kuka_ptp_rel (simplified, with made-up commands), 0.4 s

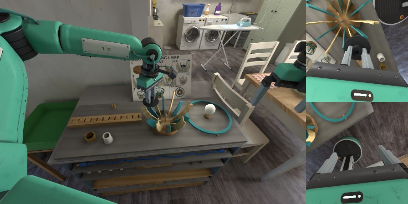R joints 122 56 -101 112 -68 98 -124, 498 -280 338, 0 0 -100, 0 -100 0, 110. L joints 117 34 -112 106 -70 79 133, 547 134 236, -2 0 -100, -92 38 2, 25. Torso joints 667. Base. Head 14 42. Camera 136 19 604, 72 18 -67, 24 -97 0

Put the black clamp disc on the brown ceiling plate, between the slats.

R: PTP_REL {A1 0.14, A2 0.07, A3 0.07, A4 0.19, A5 0.09, A6 0.07, A7 0.14}
L: PTP_REL {A1 -7.18, A2 -10.69, A3 -3.39, A4 -10.05, A5 -2.61, A6 -7.08, A7 9.37}
L: GRIP(0.4)
